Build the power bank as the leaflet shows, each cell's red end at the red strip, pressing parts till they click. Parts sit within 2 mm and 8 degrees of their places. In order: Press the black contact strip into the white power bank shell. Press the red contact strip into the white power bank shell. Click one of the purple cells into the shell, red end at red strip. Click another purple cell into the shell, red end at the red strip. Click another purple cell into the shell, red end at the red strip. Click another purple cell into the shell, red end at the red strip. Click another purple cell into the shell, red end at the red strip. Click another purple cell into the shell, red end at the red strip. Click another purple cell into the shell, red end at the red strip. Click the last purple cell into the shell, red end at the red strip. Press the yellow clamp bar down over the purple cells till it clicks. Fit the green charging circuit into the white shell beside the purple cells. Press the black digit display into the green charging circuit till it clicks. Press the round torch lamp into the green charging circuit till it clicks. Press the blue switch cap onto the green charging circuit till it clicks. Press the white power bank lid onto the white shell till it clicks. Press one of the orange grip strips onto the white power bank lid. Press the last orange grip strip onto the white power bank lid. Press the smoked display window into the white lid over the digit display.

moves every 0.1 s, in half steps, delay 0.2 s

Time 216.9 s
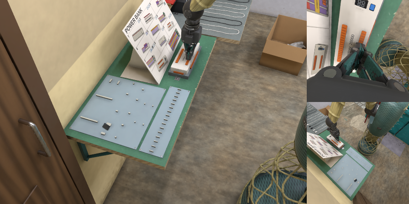C548 R540717522500600499593499464000e602566476

R455490443505502496500e478508442
R444496428507504495500e467516425
R438500417507506495500e458524409
R435500416508506494500
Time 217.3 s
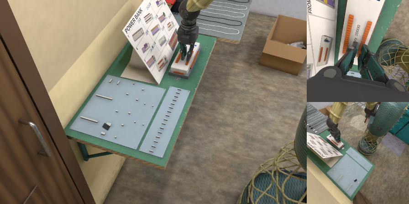C548 R534713515502600501593499463024e600566468

R433500415510506494500
R434500413510506492500e464540407
R434500413510508492500e471534439
R434500417510508494500e474528469
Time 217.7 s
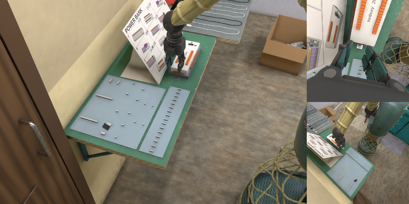C548 R520713497507599508591497459038e591573446

R431502420512508493500e471526488
R429500421514508492500e467530498
R425500423514508492500e461534505
R424500425512508493500e455540512
